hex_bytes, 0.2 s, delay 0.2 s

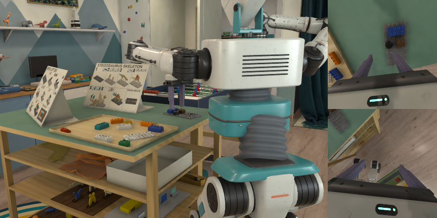R 455 161 1480, 0 100 0, 98 0 19, 128. L 62 327 1559, 0 100 0, 65 0 76, 74. Base. Camera 394, 0 22 98, 100 2 0

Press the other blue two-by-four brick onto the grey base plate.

80080080080080080000078C6C07DD80480094F5F8800800800
